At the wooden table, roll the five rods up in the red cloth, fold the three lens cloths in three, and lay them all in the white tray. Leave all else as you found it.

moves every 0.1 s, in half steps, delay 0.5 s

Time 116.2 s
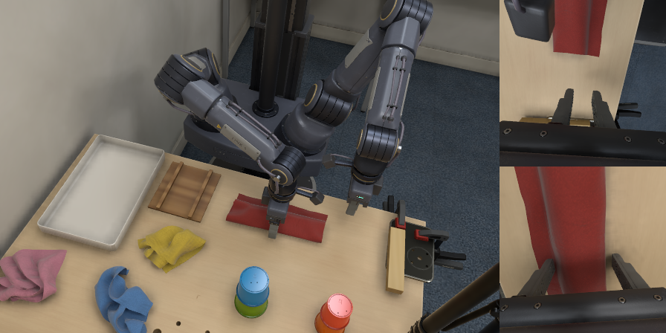C549 R536746414499600500477500403082e474660453 L581721411500600500527500596026e599628480

R499498503500500500494
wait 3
R498500501500500500494
hold
R498498501500500500494
hold
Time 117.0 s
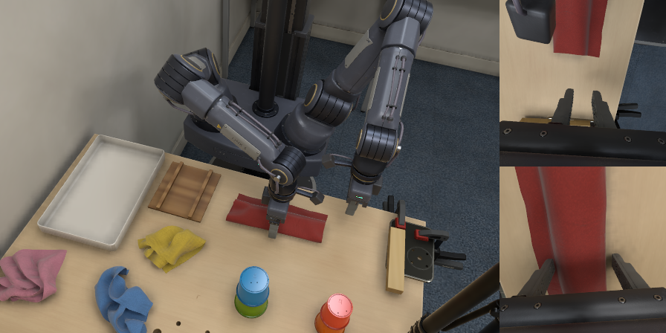C549 R536746414499600500477500403079e474660453 L580721411500600500527500596026e599628479

R501498502499500498494
hold
R499498503500500500494
hold
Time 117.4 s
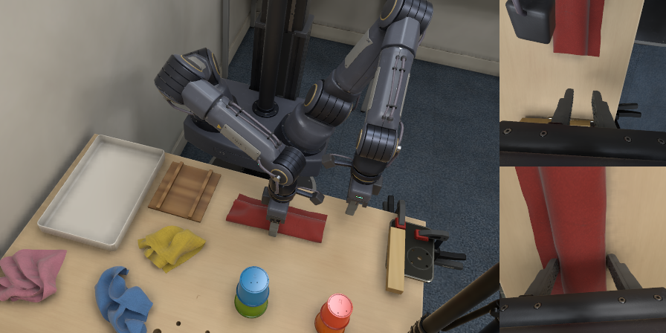C549 R536746414499600501477500403065e474660453 L580721411500600500527500596026e599628479

R498500501500500500494
R498500501
R498500501500500500494
R499498503
